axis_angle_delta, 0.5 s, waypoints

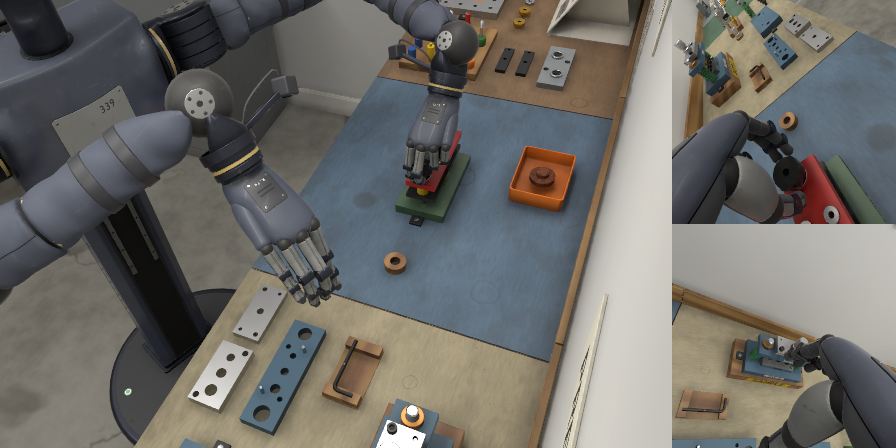R 574 36 312, 0 0 -100, 100 0 0, 96, tips 15 -12 123, 21 106 124, 4 106 125, -13 107 122, -28 104 102. L 443 413 114, 0 0 -100, -33 95 0, 40, tips 15 -19 125, 23 -75 126, 6 -74 125, -10 -40 63, -21 -39 58. Camera 1002 -218 915, -54 40 -74, 68 73 -10

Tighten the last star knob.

right position: -0.1 0.0 0.1; rotation: 0.06 -1.00 -0.04 0.1
left position: -0.1 0.0 0.1; rotation: 0.00 -0.01 1.00 52.0; gripper: 4.0; thumb: 0.0 0.0 0.0; index: 0.0 0.0 0.0; middle: 0.0 0.0 0.0; ring: 0.0 0.0 0.2; little: 0.0 0.0 0.2
